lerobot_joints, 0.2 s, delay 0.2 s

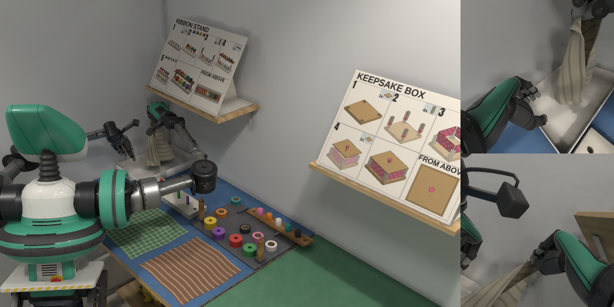R joints 110 74 -79 97 104 -18 -25, 701 -290 269, 72 21 -66, 51 48 71, 0, tips 14 41 124, 21 48 125, 4 50 125, -12 47 122, -27 49 109. L joints 112 -7 -87 62 55 -72 96, 654 -198 117, 10 -36 -93, -97 -26 0, 41, tips 15 -19 125, 21 -75 126, 4 -75 125, -13 -75 122, -27 -77 109. Torso joints 113. Base. Camera -1318 -453 1165, 88 -8 -47, -8 -100 1
{"right_j1.pos": 109.7, "right_j2.pos": 73.8, "right_j3.pos": -79.3, "right_j4.pos": 97.1, "right_j5.pos": 103.8, "right_j6.pos": -18.1, "right_j7.pos": -25.3, "right_grip.pos": 0, "right_thumb_x.pos": 14.0, "right_thumb_y.pos": 40.6, "right_thumb_z.pos": 124.1, "right_index_x.pos": 21.4, "right_index_y.pos": 48.4, "right_index_z.pos": 124.8, "right_middle_x.pos": 3.8, "right_middle_y.pos": 50.1, "right_middle_z.pos": 124.7, "right_ring_x.pos": -12.4, "right_ring_y.pos": 46.8, "right_ring_z.pos": 121.8, "right_little_x.pos": -27.1, "right_little_y.pos": 49.1, "right_little_z.pos": 109.4, "left_j1.pos": 111.6, "left_j2.pos": -7.1, "left_j3.pos": -86.9, "left_j4.pos": 61.7, "left_j5.pos": 55.0, "left_j6.pos": -71.9, "left_j7.pos": 96.4, "left_grip.pos": 42, "left_thumb_x.pos": 15.0, "left_thumb_y.pos": -19.0, "left_thumb_z.pos": 124.8, "left_index_x.pos": 20.7, "left_index_y.pos": -74.6, "left_index_z.pos": 125.6, "left_middle_x.pos": 3.8, "left_middle_y.pos": -74.6, "left_middle_z.pos": 125.3, "left_ring_x.pos": -12.7, "left_ring_y.pos": -75.1, "left_ring_z.pos": 121.7, "left_little_x.pos": -27.2, "left_little_y.pos": -76.7, "left_little_z.pos": 109.1, "t1.pos": 112.7, "forward.pos": 0.0, "left.pos": 0.0, "turn_left.pos": 0.0}

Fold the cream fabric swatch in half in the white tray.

{"right_j1.pos": 109.9, "right_j2.pos": 73.9, "right_j3.pos": -79.5, "right_j4.pos": 97.5, "right_j5.pos": 102.9, "right_j6.pos": -17.9, "right_j7.pos": -24.9, "right_grip.pos": 0, "right_thumb_x.pos": 19.1, "right_thumb_y.pos": 73.4, "right_thumb_z.pos": 106.9, "right_index_x.pos": 18.8, "right_index_y.pos": 30.3, "right_index_z.pos": 115.5, "right_middle_x.pos": 4.8, "right_middle_y.pos": 41.2, "right_middle_z.pos": 119.9, "right_ring_x.pos": -12.4, "right_ring_y.pos": 46.8, "right_ring_z.pos": 121.8, "right_little_x.pos": -27.5, "right_little_y.pos": 49.9, "right_little_z.pos": 109.4, "left_j1.pos": 111.6, "left_j2.pos": -7.0, "left_j3.pos": -87.0, "left_j4.pos": 62.0, "left_j5.pos": 55.0, "left_j6.pos": -71.9, "left_j7.pos": 96.6, "left_grip.pos": 42, "left_thumb_x.pos": 14.8, "left_thumb_y.pos": -18.6, "left_thumb_z.pos": 124.3, "left_index_x.pos": 20.7, "left_index_y.pos": -74.4, "left_index_z.pos": 125.5, "left_middle_x.pos": 3.7, "left_middle_y.pos": -74.6, "left_middle_z.pos": 125.8, "left_ring_x.pos": -12.7, "left_ring_y.pos": -75.1, "left_ring_z.pos": 121.7, "left_little_x.pos": -27.2, "left_little_y.pos": -76.7, "left_little_z.pos": 109.1, "t1.pos": 112.8, "forward.pos": -56.7, "left.pos": 66.9, "turn_left.pos": -1.2}
